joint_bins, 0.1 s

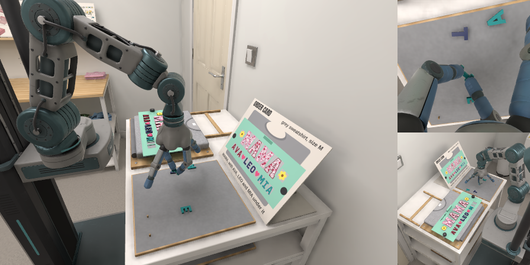R joints 88 -73 13 116 0 51 40, 395 -251 83, 1 0 -100, 58 -81 1, 10, tips 0 -13 158, 113 0 147, 0 16 158, -114 0 146. Torso joints 576. Base. Camera 307 -775 507, 26 83 -49, 96 -28 2

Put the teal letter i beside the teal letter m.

125 117 118 137 129 129 122 0 128 128 128 126 128 129 128 128 128 128 128 128 128 128 128 128
